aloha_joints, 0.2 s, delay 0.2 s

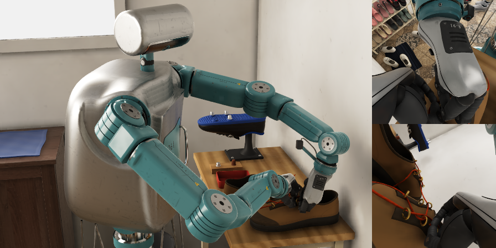R joints 61 22 -83 96 28 -24 6, 493 87 84, 45 31 -84, 13 91 40, 0, tips 18 40 107, 19 51 109, 7 43 67. L joints 89 1 -107 40 111 -83 -45, 506 84 81, -32 54 -78, 5 83 55, 0, tips 17 -39 106, 19 -54 107, 6 -44 67. Torso joints 300. Base. Camera 469 -1337 817, -20 92 -32, 98 21 -2
[1.553, 0.011, -1.860, 0.698, 1.941, -1.456, -0.779, 0.00, 0.017, -0.039, 0.106, 0.019, -0.054, 0.107, 0.006, -0.044, 0.067, 1.062, 0.392, -1.454, 1.678, 0.491, -0.416, 0.111, 0.00, 0.018, 0.040, 0.107, 0.019, 0.051, 0.109, 0.007, 0.043, 0.067, 0.300, 0.000, 0.000, 0.000]

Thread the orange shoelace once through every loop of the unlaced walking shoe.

[1.553, 0.008, -1.860, 0.692, 1.941, -1.458, -0.781, 0.06, 0.018, -0.032, 0.106, 0.018, -0.062, 0.108, 0.006, -0.044, 0.072, 1.062, 0.392, -1.454, 1.679, 0.492, -0.417, 0.111, 0.00, 0.018, 0.046, 0.103, 0.020, 0.045, 0.105, 0.007, 0.045, 0.063, 0.300, 0.000, 0.000, 0.000]
